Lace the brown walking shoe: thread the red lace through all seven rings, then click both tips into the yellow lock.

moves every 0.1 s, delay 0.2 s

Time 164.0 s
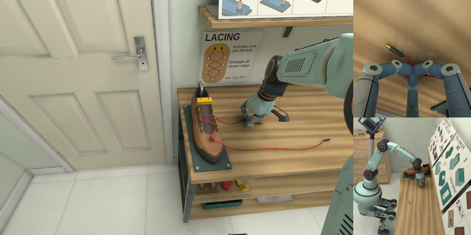C546 R575619361499599515400501491000t500492634i506505635m495504633e558521274 E495546

hold
hold
hold
hold
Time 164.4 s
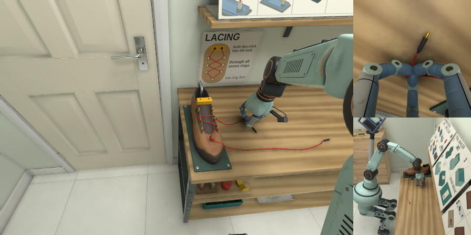C546 R575619361499599515400501491000t500492634i506505635m495504633e558521274 E495546

hold
Rt500505496i492494494m506496495
Rt500501498i497497496m501498497
Rt500495499i505501498m494502499
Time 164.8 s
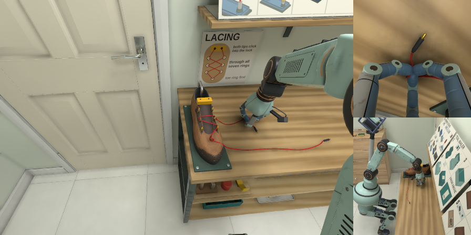C546 R575619361499599515400500491000t500492634i506505635m495504633e558521274 E495546

Rt500492499i508503498m491504499
Rt500492500i509504499m491505500
Ri506503500m494503500
Rt500498500i502501500m498501500
